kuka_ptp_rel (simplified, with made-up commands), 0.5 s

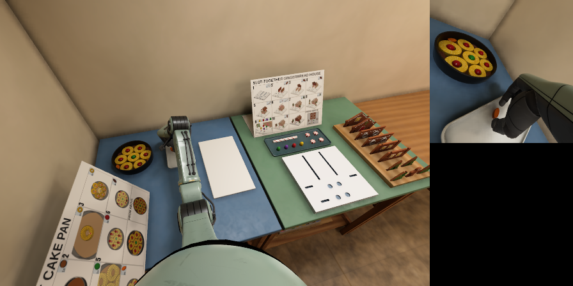R joints -18 33 77 14 -76 -34, 723 269 35, 9 -8 -99, 64 77 0, 19, tips 19 29 149, 20 83 150, 8 53 89, -13 49 80. Torso joints 668. Base. Camera 108 6 766, 67 5 -74, 7 -100 0

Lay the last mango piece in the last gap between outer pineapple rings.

PTP_REL {A1 -0.04, A2 -0.30, A3 -0.97, A4 0.05, A5 1.24, A6 -0.30}
